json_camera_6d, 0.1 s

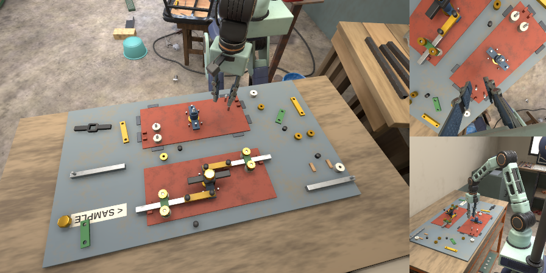R 59 -126 647, -3 52 85, -95 -29 15, 35. Base. Camera 615, 2 -52 -85
{"arm": {"position": [0.059, -0.126, 0.647], "rotation": [-0.325, 0.803, -0.499, -0.945, -0.292, 0.146], "gripper": 0.035}, "base": [0.000, 0.000, 0.000]}

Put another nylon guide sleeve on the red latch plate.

{"arm": {"position": [0.066, -0.128, 0.638], "rotation": [-0.309, 0.808, -0.502, -0.951, -0.278, 0.137], "gripper": 0.035}, "base": [0.000, 0.000, 0.000]}
